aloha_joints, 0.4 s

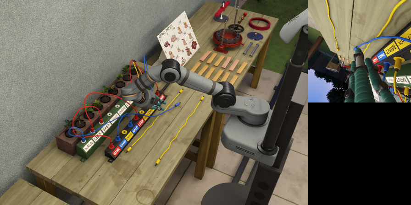R joints -19 -7 58 79 -62 100 -140, 535 43 93, -26 -69 -67, 39 56 -73, 25. Torso joints 754. Base. Camera -121 1398 1417, 35 -67 -66, -87 -49 3
[-0.337, -0.116, 1.004, 1.372, -1.078, 1.749, -2.438, 0.20, 0.754, 0.000, 0.000, 0.000]

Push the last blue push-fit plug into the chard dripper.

[-0.296, -0.118, 1.138, 1.456, -1.197, 1.675, -2.440, 0.19, 0.755, 0.000, 0.000, 0.000]
